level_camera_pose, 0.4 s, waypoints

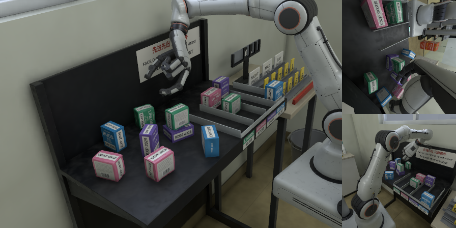R -87 466 1095, -77 56 -31, 61 50 -61, 66, tips 21 23 177, 34 110 178, 9 110 178, -14 57 93, -31 55 84. Base. Camera 651, -4 48 88, 100 8 0
R478617524423556469561550439066t500500500i500500500m500500500r500500500l500500500 B500500500

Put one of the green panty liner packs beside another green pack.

R468617529412542477533518407066i500499500
